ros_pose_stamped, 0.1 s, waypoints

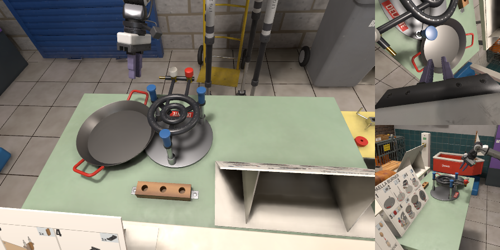R 723 -422 196, 44 -16 -88, 82 -32 47, 20. Base. Camera 1257 -210 616, -61 -7 -79, -3 100 -7
pose: {position: {x: 0.7229, y: -0.4221, z: 0.1964}, orientation: {x: 0.799, y: 0.550, z: 0.140, w: 0.197}}
gripper: {position: 0.0203}
base: {forward: 0.0000, left: 0.0000, turn_left: 0.000}

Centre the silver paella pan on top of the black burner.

pose: {position: {x: 0.7052, y: -0.4656, z: 0.1570}, orientation: {x: 0.738, y: 0.631, z: 0.164, w: 0.174}}
gripper: {position: 0.0220}
base: {forward: 0.0007, left: 0.0002, turn_left: 0.000}
